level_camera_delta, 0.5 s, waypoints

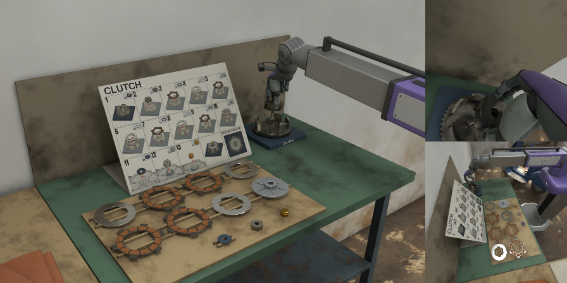R 206 535 1395, -2 100 -2, -11 2 99, 50, tips 15 13 123, 24 78 123, 5 79 123, -8 29 64, -17 31 56. Base. Camera 656, 0 44 90, 100 -1 0

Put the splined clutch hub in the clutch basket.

R499535501500501500485t502535489i498479497m500480494r500500499l500500501
